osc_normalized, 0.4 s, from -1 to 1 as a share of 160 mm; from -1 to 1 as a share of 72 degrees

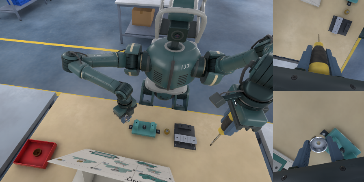R 331 -197 91, 1 -1 -100, -81 58 -1, 37. L 479 159 380, -1 0 -100, -100 -5 1, 29. Base. Camera 758 -59 790, -66 -13 -74, -18 98 -1

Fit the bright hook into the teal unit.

[-0.019, 0.475, -0.008, -0.006, 0.003, 0.394, 0.51, 0.000, 0.000, 0.000, 0.000, 0.000, 0.000, 1.00, 0.000, 0.000, 0.000]
